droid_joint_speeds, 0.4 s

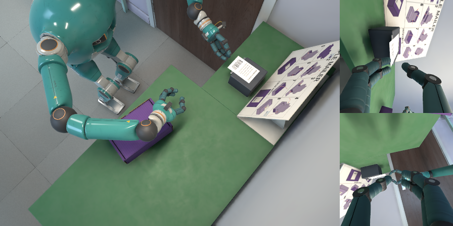R joints 121 70 -78 70 -27 71 33, 625 -117 146, -2 85 -53, -97 10 21, 20, tips 0 -19 145, 12 19 146, -12 18 146. L joints 87 79 -53 115 -164 36 74, 693 175 100, 90 -37 -21, 20 -7 98, 23, tips 0 20 145, 12 -20 146, -12 -19 146. Torso joints 302. Base. Camera 855 -463 1159, -20 25 -95, 85 53 -4

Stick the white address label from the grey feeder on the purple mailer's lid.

[-0.01, 0.00, 0.00, 0.00, 0.00, 0.00, 0.00, 0.88, 0.000, 0.003, -0.001, 0.000, -0.002, 0.000, 0.000, -0.001, 0.000, -0.50, -0.44, 0.65, -0.23, 0.06, -0.03, -0.62, 0.85, 0.000, -0.008, -0.002, 0.000, 0.002, 0.002, 0.000, 0.006, -0.002, 0.002, 0.000, 0.000, 0.000]
